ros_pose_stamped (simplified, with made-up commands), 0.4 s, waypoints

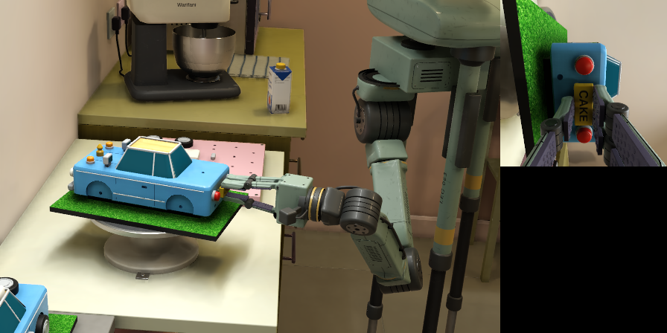R 669 286 1015, 83 -56 1, -1 0 100, 19. Base. Camera 1088 1668 1662, -29 -88 -38, -96 29 5
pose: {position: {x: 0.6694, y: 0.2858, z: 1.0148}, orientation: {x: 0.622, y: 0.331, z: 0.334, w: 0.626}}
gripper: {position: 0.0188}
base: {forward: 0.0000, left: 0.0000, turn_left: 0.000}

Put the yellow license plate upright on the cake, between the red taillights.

pose: {position: {x: 0.6791, y: 0.2788, z: 1.0125}, orientation: {x: 0.625, y: 0.332, z: 0.333, w: 0.624}}
gripper: {position: 0.0000}
base: {forward: -0.0002, left: 0.0001, turn_left: 0.001}
